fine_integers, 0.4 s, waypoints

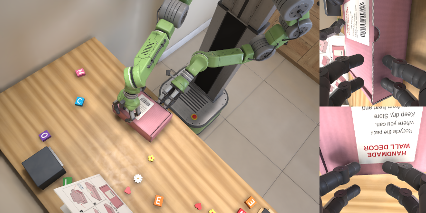R 706 -1 86, 17 1 -98, -7 100 0, 28, tips 18 -23 144, 18 21 144, -18 26 146, -18 -26 146. L 539 73 76, 86 5 -50, -50 -3 -86, 24, tips 18 20 147, 18 -20 146, -18 -20 146, -18 20 147. Base. Camera 1036 357 1140, -39 -24 -89, -71 70 13
70616,-97,8632,-1070,29661,37,2796,1837,-2335,14440,1842,2061,14369,-1842,2623,14581,-1842,-2615,14592,53940,7311,7613,-16228,15328,-8840,2380,1823,1998,14676,1842,-1982,14638,-1842,-2009,14640,-1842,1974,14700,0,0,0

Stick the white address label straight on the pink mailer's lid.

70624,-172,8251,-1055,29683,47,6792,1837,-4435,14799,1842,3957,14750,-1842,3113,14628,-1842,-3105,14638,54420,7402,7570,-16259,15312,-8830,2434,1824,2068,14702,1842,-2015,14648,-1842,-2043,14650,-1842,2015,14689,-10,-4,-3
